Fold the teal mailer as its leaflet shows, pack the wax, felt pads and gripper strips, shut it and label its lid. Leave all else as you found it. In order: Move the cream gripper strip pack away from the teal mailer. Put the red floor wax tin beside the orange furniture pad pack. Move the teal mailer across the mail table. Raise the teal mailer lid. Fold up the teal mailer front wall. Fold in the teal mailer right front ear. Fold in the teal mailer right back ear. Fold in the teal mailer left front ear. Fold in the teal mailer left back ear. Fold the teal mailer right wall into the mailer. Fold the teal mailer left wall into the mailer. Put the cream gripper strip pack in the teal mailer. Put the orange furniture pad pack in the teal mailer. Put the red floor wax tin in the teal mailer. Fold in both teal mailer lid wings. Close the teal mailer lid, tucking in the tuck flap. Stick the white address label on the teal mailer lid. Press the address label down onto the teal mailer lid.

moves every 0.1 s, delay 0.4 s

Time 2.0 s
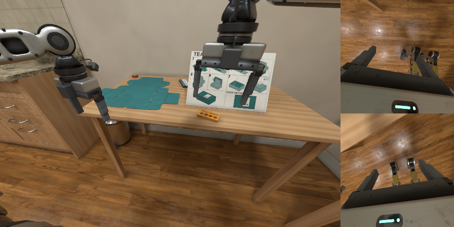C535 R535538318500600500594500467110e585495266 L436559327500600500594500467110e387512274 E520535

hold
L500500501
L501499505502501498500e500499499
L503497511506504495500e498497494
L504494517510506492500e498495490
L503491524513507490500e497495487
L500488529516507489500e496495484
L497484531519507489500e495496482
L493481530521506490500e495497481
L490481528520505493500e495499482
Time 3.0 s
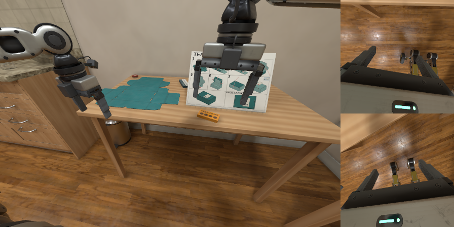C535 R535538318500600500594500467110e585495266 L437557332509599510592496461110e387510271 E520535

L489482523517504495500e496500484
L491487516513502497500e498500489
L494492509508501498500e499500493
hold
hold
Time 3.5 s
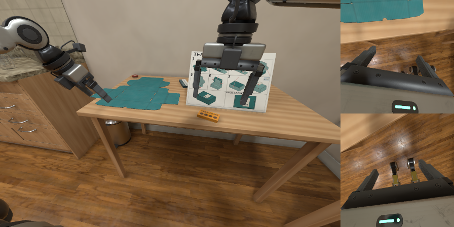C535 R535538318500600500594500467110e585495267 L434549348527587541586497449110e384509262 E520535

hold
L500500500
B500500501
B500500508
B499500519
B499500532
